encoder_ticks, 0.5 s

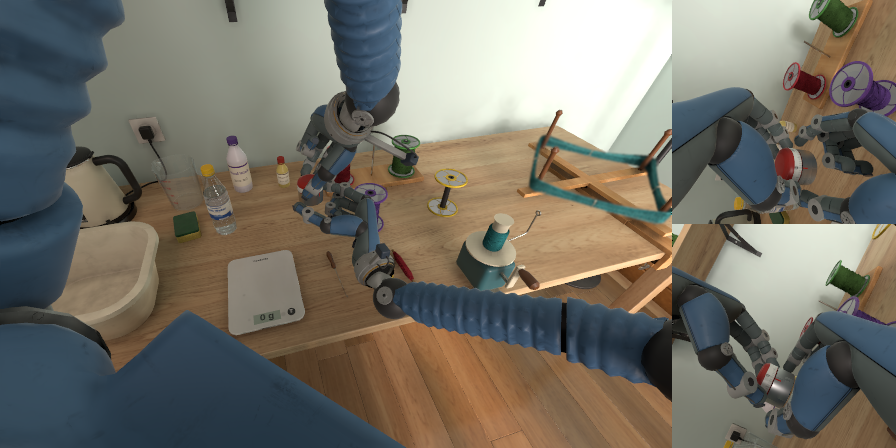R joints 68 -1 68 81 -56 46 46, 600 402 170, -3 99 14, 100 3 0, 49, tips 26 23 198, 27 126 200, 11 70 117, -19 66 103. L joints 147 -11 0 118 -77 -36 93, 603 409 218, -24 46 -86, -88 -47 -1, 54, tips 27 -32 198, 42 -112 200, 11 -110 199, -18 -68 91. Torso joints 224. Head 30 42. Camera 93 45 644, 64 37 -67, 50 -87 0
2819,2036,2822,2965,1407,2570,2576,49,26,23,198,27,126,200,11,70,117,-19,66,103,3716,1923,2050,3385,1169,1643,3110,54,27,-32,198,42,-112,200,11,-110,199,-18,-68,91,224,2390,2526

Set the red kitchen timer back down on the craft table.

2823,2074,2814,3000,1391,2577,2585,48,27,23,198,27,126,200,11,70,120,-18,65,106,3715,1931,2043,3377,1164,1647,3098,39,27,-43,196,41,-106,199,11,-105,198,-18,-68,90,224,2390,2525
